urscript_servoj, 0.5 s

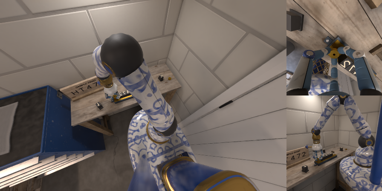R joints -41 24 -13 118 10 39 98, 398 206 53, -2 1 -100, 24 -97 -2, 20, tips 0 -18 146, 16 9 146, -16 9 145. Torso joints 541. Base. Camera 1 128 687, 45 -17 -88, -36 -93 0
servoj([-0.7217, 0.4180, -0.2199, 2.0620, 0.1707, 0.6845, 1.7176])
rq_move(218)
set_thumb([0.000, -0.018, 0.146])
set_index([0.016, 0.009, 0.146])
set_middle([-0.016, 0.009, 0.145])
set_torso([0.541])
set_base([0.000, 0.000, 0.0000])

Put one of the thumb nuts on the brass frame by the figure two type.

servoj([-0.7147, 0.4453, -0.2126, 2.0664, 0.1811, 0.6539, 1.7078])
rq_move(245)
set_thumb([0.000, 0.001, 0.136])
set_index([-0.005, -0.005, 0.132])
set_middle([0.004, -0.005, 0.132])
set_base([0.000, 0.000, 0.0001])
